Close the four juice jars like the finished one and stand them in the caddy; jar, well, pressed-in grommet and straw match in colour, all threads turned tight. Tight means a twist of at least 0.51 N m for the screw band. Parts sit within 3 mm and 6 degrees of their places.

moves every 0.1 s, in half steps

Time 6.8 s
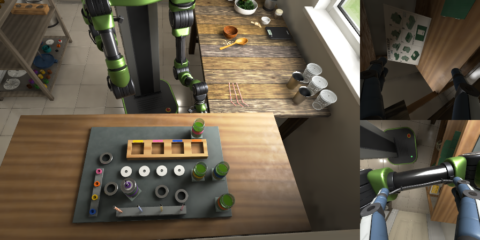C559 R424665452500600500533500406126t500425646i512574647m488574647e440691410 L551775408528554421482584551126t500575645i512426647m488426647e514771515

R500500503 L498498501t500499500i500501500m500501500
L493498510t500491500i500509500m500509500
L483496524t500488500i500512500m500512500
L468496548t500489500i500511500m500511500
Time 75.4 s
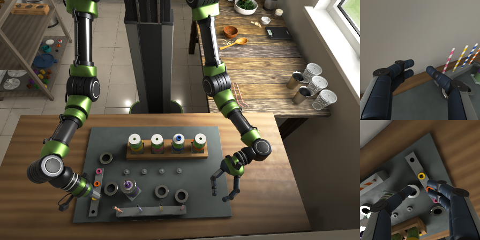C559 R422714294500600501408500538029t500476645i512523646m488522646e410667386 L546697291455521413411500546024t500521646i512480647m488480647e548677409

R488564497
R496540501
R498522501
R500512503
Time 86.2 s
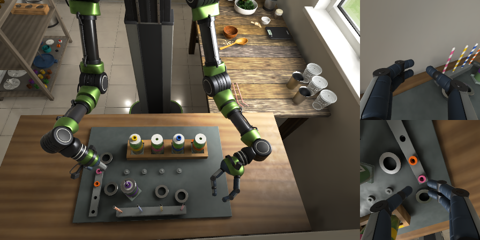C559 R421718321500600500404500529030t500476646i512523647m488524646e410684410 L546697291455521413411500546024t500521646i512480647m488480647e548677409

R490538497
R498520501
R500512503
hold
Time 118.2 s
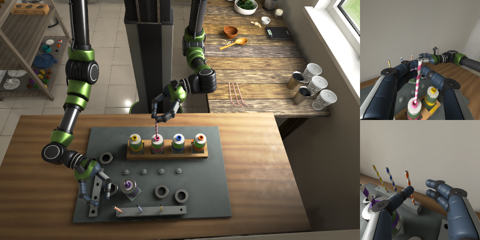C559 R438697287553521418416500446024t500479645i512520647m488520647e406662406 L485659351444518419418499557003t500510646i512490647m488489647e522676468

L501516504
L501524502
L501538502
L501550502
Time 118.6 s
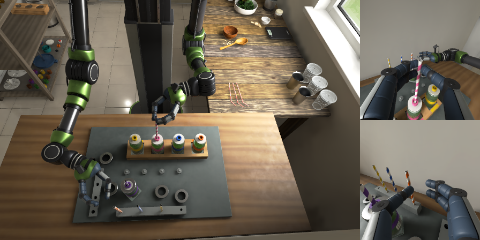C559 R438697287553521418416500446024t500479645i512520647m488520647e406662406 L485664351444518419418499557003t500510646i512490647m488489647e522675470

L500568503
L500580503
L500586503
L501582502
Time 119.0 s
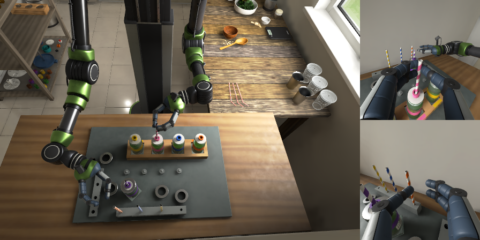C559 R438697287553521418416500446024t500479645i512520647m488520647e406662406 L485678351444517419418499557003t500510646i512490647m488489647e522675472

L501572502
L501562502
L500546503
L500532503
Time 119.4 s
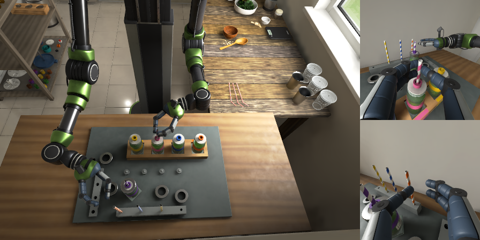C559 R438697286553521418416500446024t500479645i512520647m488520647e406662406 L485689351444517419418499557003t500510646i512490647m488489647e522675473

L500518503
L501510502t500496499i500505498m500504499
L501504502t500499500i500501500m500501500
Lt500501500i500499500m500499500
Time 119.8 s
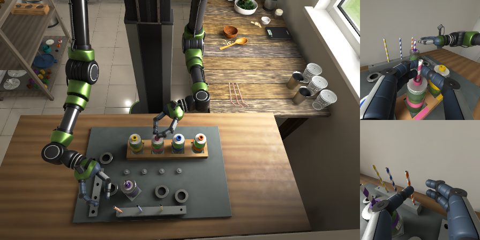C559 R438697287553521418416500446024t500479645i512520647m488520647e406662406 L485691351444518419418499557004t500510646i512490648m488489647e522675472

Lt500502500i500497500m500498500
Lt500503500i500496500m500496500
Lt500504500i500496500m500495500
Lt500509499i500492499m500493499
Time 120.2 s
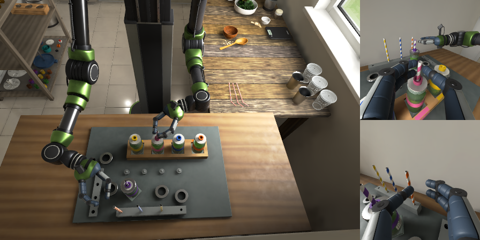C559 R438697287553521418416500446024t500479645i512520647m488520647e406662406 L485691351444518419418499557011t500514646i512486648m488485647e522675472

Lt500507499i500494499m500495499
hold
Lm500499500
hold
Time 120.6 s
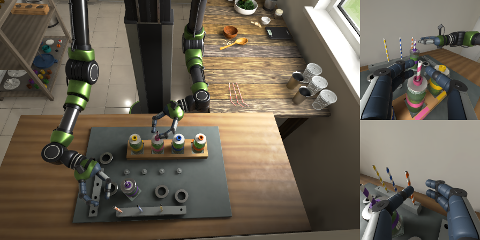C559 R438697287553521418416500446024t500479645i512520647m488520647e406662406 L485691351444518419418499557022t500520645i512481647m488481646e522675472

hold
R500490503 L501476504t500501500i500499500m500499500
R501482502 L501452502
R503470500 L508432494
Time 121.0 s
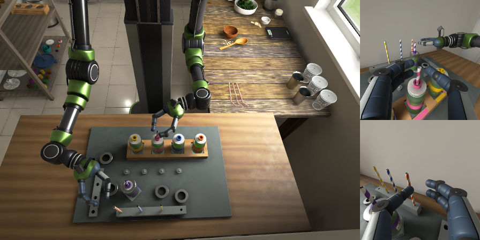C559 R438695286553521418416500446024t500479645i512520647m488520647e406663406 L485686351444518419418499557023t500521645i512480647m488480646e522675473

R507462500 L516428481
R517456496 L539444455
R527458490 L560464425
R537464483 L578484405
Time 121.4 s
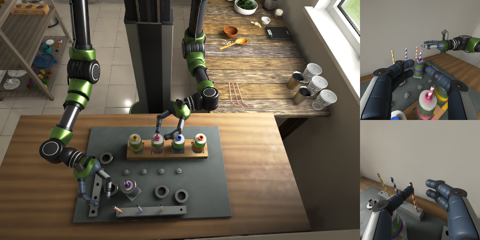C559 R441688285553521418416500446024t500479645i512520647m488520647e407663407 L492677342444518419418499557024t500521645i512480647m488480646e522676464

R540472481 L584496398
R538482485 L584502398
R530488491 L583506399
R523490494 L584508401
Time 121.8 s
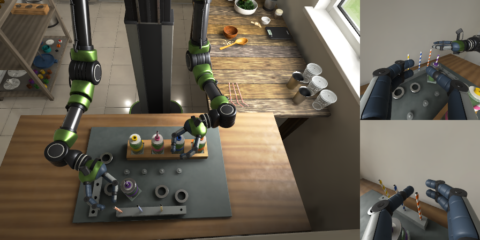C559 R448685282553521418416500446024t500479645i512520647m488520647e409662404 L508678323444517419418499557024t500521645i512480647m488480646e528675443

R517492496 L584510401
R512494496 L583512399
R509498499 L581514400
R507498500 L580514402
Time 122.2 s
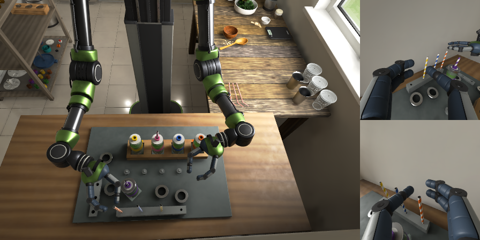C559 R450685281553521418416500446024t500479645i512520647m488520647e410661403 L521680307444517419418499557024t500521645i512480647m488480646e537668423

R506498501 L576516407
L561516427
R501498502 L541518451
L521512478
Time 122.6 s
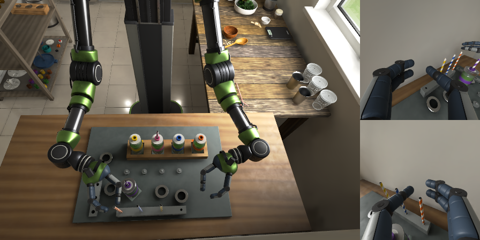C559 R451685281553521418416500446024t500479645i512520647m488520647e410661403 L533684292444517419418499557024t500521645i512480647m488480646e546657406

L507506493
hold
hold
hold
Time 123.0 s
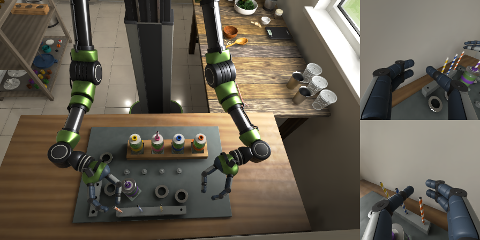C559 R451685281553521418416500446024t500479645i512520647m488520647e410661403 L534685291444518419418499557024t500521645i512480647m488480646e547655404

hold
hold
R502518503
R502538503497502500500
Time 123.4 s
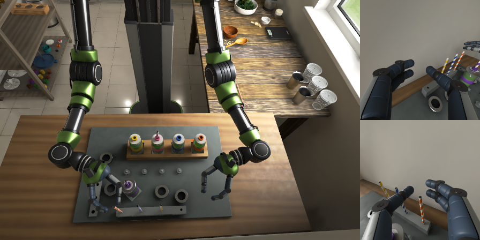C559 R451687281553521418416500446024t500479645i512520647m488520647e410661403 L534685291444518419418499557024t500521645i512480647m488480646e547655404

R502556503
R501560504
R500548503
R500528503
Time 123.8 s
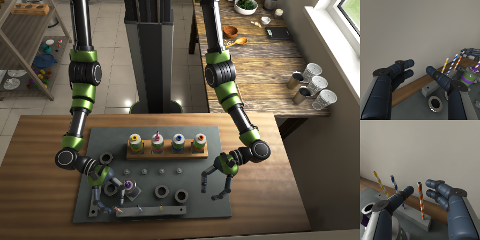C559 R451696281552520417415500447024t500479645i512520647m488520647e411660401 L534685291444518419418499557024t500521645i512480647m488480646e547655404

R498510501
hold
hold
Rt500504500i500496500m500496500
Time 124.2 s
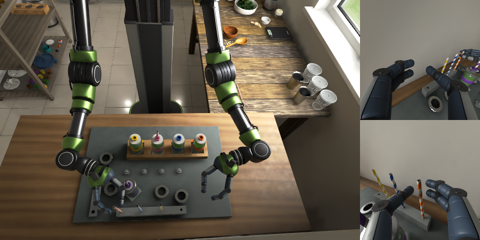C559 R451697281552520417415500447024t500479645i512520647m488520647e410659400 L534685291444518419418499557024t500521645i512480647m488480646e546655404

Rt500505500i500495500m500495500
Ri500495500m500495500
Rt500505500i500495500m500495500
Rt500505500i500495500m500495500
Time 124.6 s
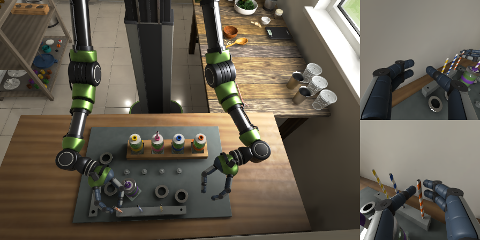C559 R451697281552520417415500447012t500485645i512514647m488514647e410659400 L534685291444518419418499557024t500521645i512480647m488480646e547655404

Ri500495500m500495500
Rt500505500i500495500m500495500
Rt500505500i500495500m500495500
Rt500499500i500494500m500499500
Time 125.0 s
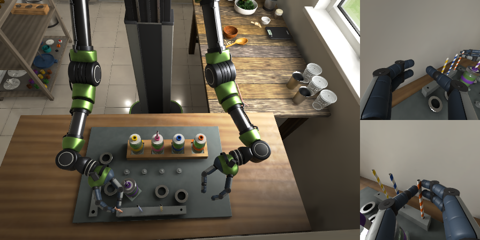C559 R451697281552520417415500447005t500488646i512510647m488510647e410659400 L534685291444518419418499557024t500521645i512480647m488480646e547655404

Rt500502499i500498499m500497499
Rt500505498i500497498m500496498
hold
Rt500506498i500497499
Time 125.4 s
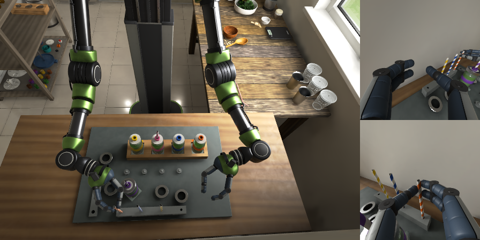C559 R451697281552520417415500447004t500489646i512509647m488510647e410659400 L534685291444518419418499557024t500521645i512480647m488480646e547655404

R500486503m500496498
R500466503
R500430503i500496498
R501400504
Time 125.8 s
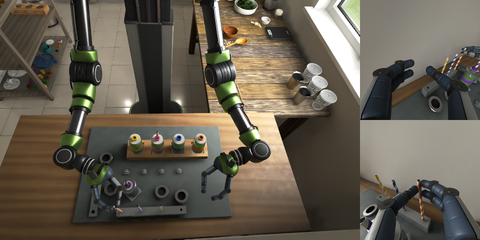C559 R451690281552520417415500447003t500489645i512509647m488510647e411661402 L534685291444518419418499557024t500521645i512480647m488480646e547655404

R503384508
R510386515
R527390527500498500500
R545398542
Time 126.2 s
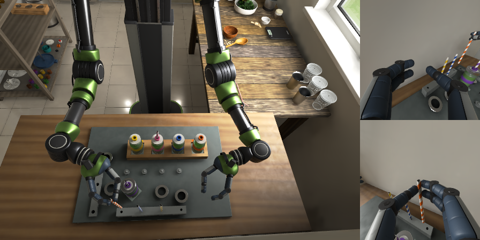C559 R453672283552521417416500446003t500489645i512509647m488510647e411663406 L534685291444518419418499557024t500521645i512480647m488480646e547655404

R563414561500496500500
R577430573499496498500
R584450580499496498500
R589464584499496498500
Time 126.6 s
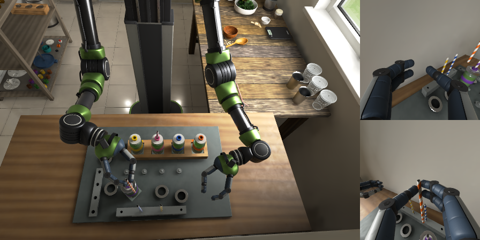C559 R468658296554521418417500445003t500489645i512509647m488510647e415667414 L534685291444518419418499557024t500521645i512480647m488480646e547655404

R590476585499494498500
R593484586
R593490586500494500500
R594494588
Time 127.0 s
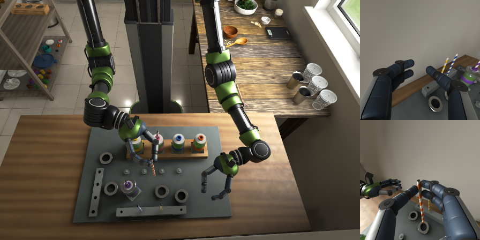C559 R483656309556521420418500443003t500489645i512509647m488510647e419671425 L534685291444518419418499557024t500521645i512480647m488480646e547655404

R592496587500494500500
R593500589
R592502587499494498500
R592502587
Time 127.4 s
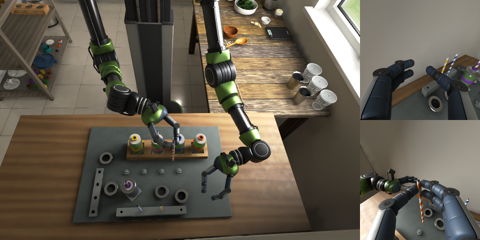C559 R500656325558521421419500441003t500489645i512509647m488510647e422673433 L534685291444518419418499557024t500521645i512480647m488480646e547655404

R592502587499494498500
R592504587
R592504587500494500500
R588504582
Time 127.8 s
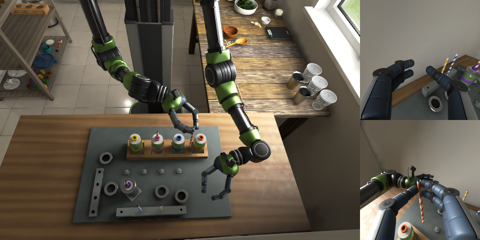C559 R519657342560521423421500438003t500489645i512509647m488510647e423674439 L534685291444518419418499557024t500521645i512480647m488480646e547655404

R573504571500496500500
R557502555500496500500
R538502539
R523500525
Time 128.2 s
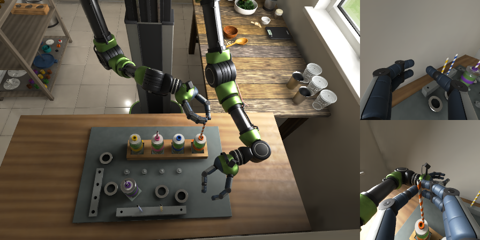C559 R529657351561521424422500437003t500489645i512509647m488510647e425675442 L534685291444518419418499557024t500521645i512480647m488480646e547655404

R510502515
R504502509499498498500
R501500504
hold
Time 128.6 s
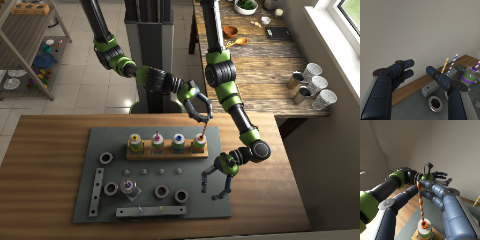C559 R531658352562520424423500436003t500489645i512509647m488510647e425675442 L534685291444518419418499557024t500521645i512480647m488480646e547655404

hold
hold
hold
hold
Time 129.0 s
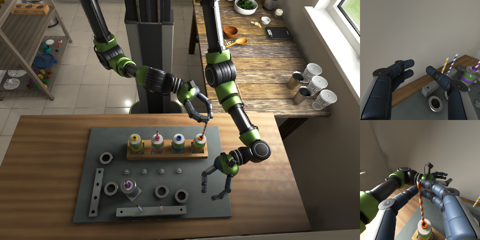C559 R531658352562520424423500436003t500489645i512509647m488510647e425675442 L534685291444518419418499557024t500521645i512480647m488480646e547655404

R497498502
R494498502
hold
hold
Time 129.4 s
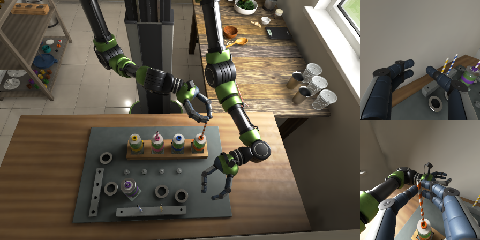C559 R530658352562520424423500436003t500489645i512509647m488510647e425675442 L534685291444518419418499557024t500521645i512480647m488480646e547655404

hold
R498504504502500503500
R498508504502500506500
R500510503
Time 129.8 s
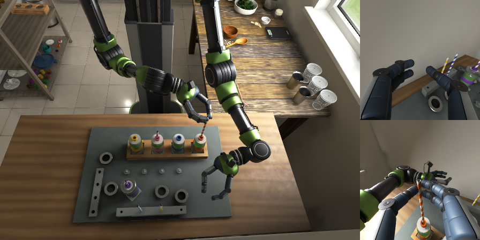C559 R530659352562522425423499436003t500489645i512509647m488510647e425675442 L534685291444518419418499557024t500521645i512480647m488480646e547655404

R498512501
R497518502
R497524502
R497536502
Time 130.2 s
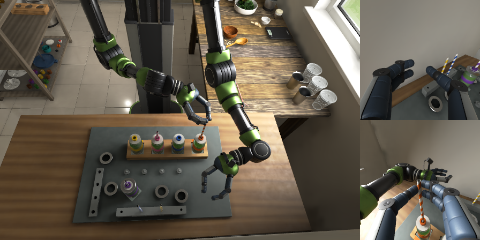C559 R530663352562523425423498436003t500489645i512509647m488510647e424675442 L534685291444518419418499557024t500521645i512480647m488480646e547655404

R497550502
R498570504
R497580502
R497584502
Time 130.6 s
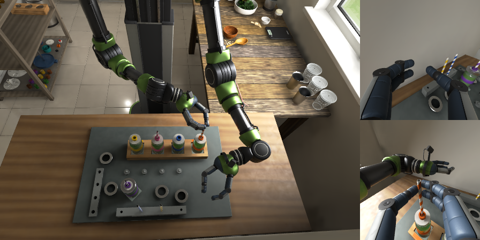C559 R530673352562522425423498436003t500489645i512509647m488510647e422675444 L534685291444518419418499557024t500521645i512480647m488480646e547655404

R497582502
R497574502
R497562502
R498546504
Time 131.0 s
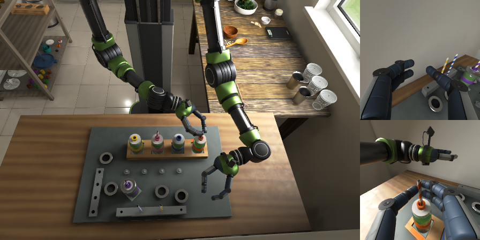C559 R530688352562522425423498436003t500489645i512509647m488510647e421675445 L534685291444518419418499557024t500521645i512480647m488480646e547655404

R497532502
R498520504
Rt500504498i500497499m500497499
R498502501t500501500i500499500m500499500
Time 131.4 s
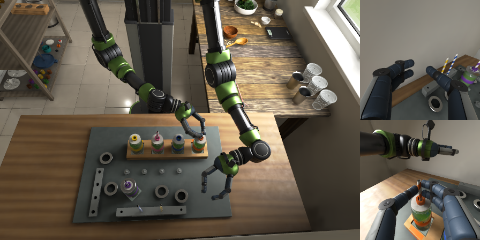C559 R530692353562522425423498436004t500489645i512509647m488510647e421675445 L534685291444518419418499557024t500521645i512480647m488480646e547655404

R498500501t500499500i500501500m500501500
Rt500498500i500502500m500502500
Rt500497500i500504500m500504500
Rt500495500i500505500m500505500
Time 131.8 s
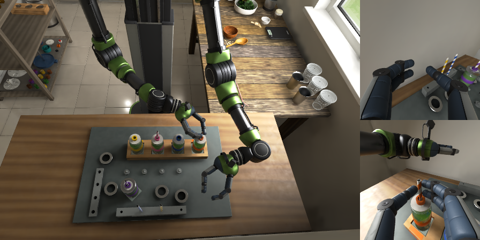C559 R530692352562522425423498436009t500486646i512512647m488512647e421675445 L534685291444518419418499557024t500521645i512480647m488480646e547655404

Rt500493500i500508500m500508500
Rm500506500
hold
hold
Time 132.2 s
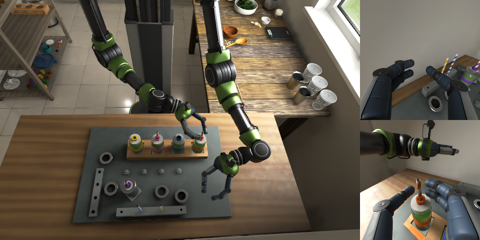C559 R530692352562522425423498436021t500480646i512519647m488519647e421675445 L534685291444518419418499557024t500521645i512480647m488480646e547655404

hold
hold
R497474502t500499500i500501500m500501500
R498450501
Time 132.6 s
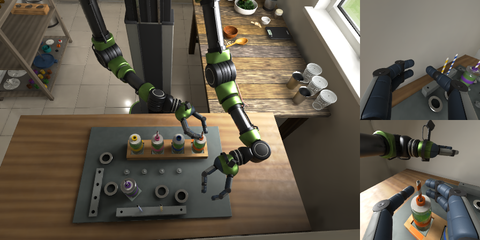C559 R530690352562522425423498436023t500480646i512519647m488519647e421675445 L534685291444518419418499557024t500521645i512480647m488480646e547655404

R495422496500502500500
R490412485
R471424456500506500500
R455448426499508498500
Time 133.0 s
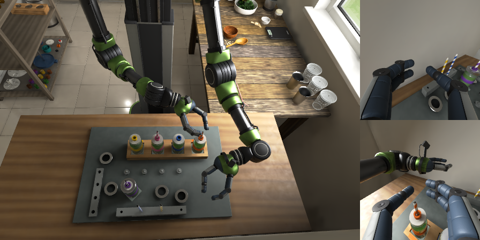C559 R527676348560523423422498438024t500479646i512520647m488520647e422675444 L534685291444518419418499557024t500521645i512480647m488480646e547655404

R440472403499510498500
R435488392500510497500
R432500387499512498500
R432506387500512500500
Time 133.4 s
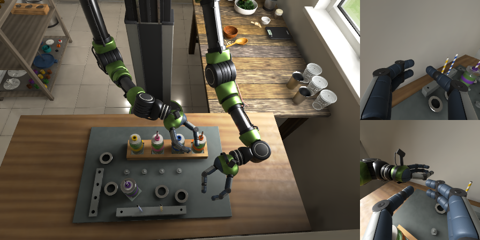C559 R516675328555522420418499443024t500479646i512520647m488520647e425674436 L534685291444518419418499557024t500521645i512480647m488480646e547655404

R433510388500512500500
R433512388499512498500
R433516388499514498500
R433516388500514500500
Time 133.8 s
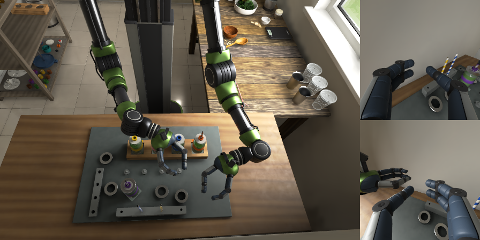C559 R504677307549521416414500449024t500479646i512520647m488520647e426671426 L534685291444518419418499557024t500521645i512480647m488480646e547655404

R433518388500512500500
R433520393500512500500
R442522409500510500500
R453522428500508500500
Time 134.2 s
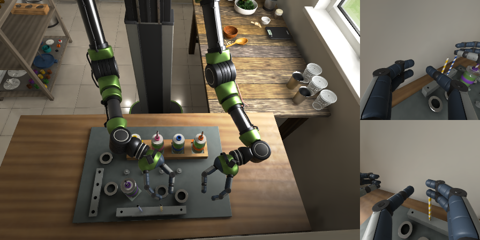C559 R493681288544521413411500455024t500479646i512520647m488520647e427666413 L534685291444518419418499557024t500521645i512480647m488480646e547655404

R470520455500506500500
R483518476
R493514493
R496508498
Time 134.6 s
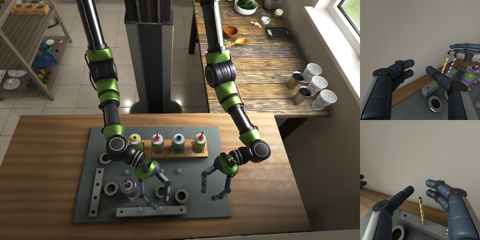C559 R491685283542521412410500457024t500479646i512520647m488520647e427663408 L534685291444518419418499557024t500521645i512480647m488480646e546655404

hold
hold
hold
R501518502
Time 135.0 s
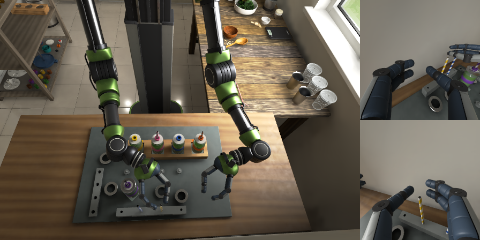C559 R490685283542521412410500457024t500479646i512520647m488520647e427663407 L534685291444518419418499557024t500521645i512480647m488480646e547655404

R504536502499500498500
R504556502
R502558503
R500546503
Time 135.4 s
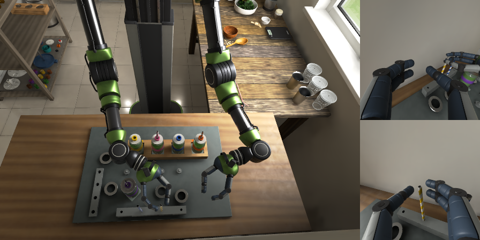C559 R491695283542520412410500457024t500479646i512520647m488520647e427661405 L534685291444518419418499557024t500521645i512480647m488480646e547655404

R498528504
hold
hold
hold
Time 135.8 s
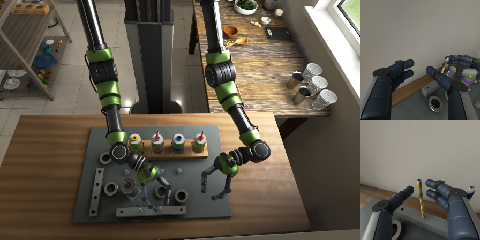C559 R491697283542520412410500457024t500479646i512520647m488520647e428661404 L534685291444518419418499557024t500521645i512480647m488480646e547655404

R498498501t500505500i500494500m500494500
hold
Rt500505500m500494500
Rt500505500i500494500m500494500
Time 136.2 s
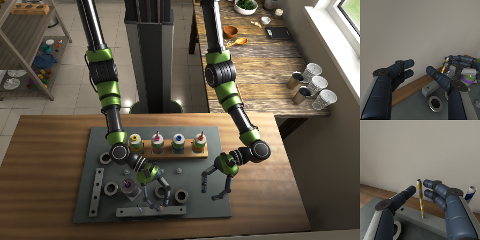C559 R491697283542520412410500457013t500484646i512515647m488514647e428660404 L534685291444518419418499557024t500521645i512480647m488480646e547655404

Rt500505500i500494500m500494500
Rt500505500i500494500m500494500
Rt500505500i500494500m500494500
Rt500501499i500494499m500498499
